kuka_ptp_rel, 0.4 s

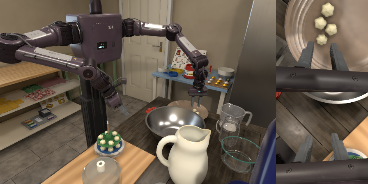R joints 88 64 -110 122 -39 -9 -99, 438 -122 154, 26 46 -85, 87 -50 0, 35. L joints 87 41 -121 63 -59 12 -109, 562 361 55, 0 1 -100, -71 -71 0, 30. Torso joints 909. Base. Camera 1023 -602 618, -65 63 -43, 70 72 0

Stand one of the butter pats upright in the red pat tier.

R: PTP_REL {A1 0.02, A2 -0.07, A3 0.04, A4 0.01, A5 -0.04, A6 -0.02, A7 0.09}
L: PTP_REL {A1 -0.65, A2 -0.47, A3 0.00, A4 -0.71, A5 0.45, A6 0.06, A7 -0.03}
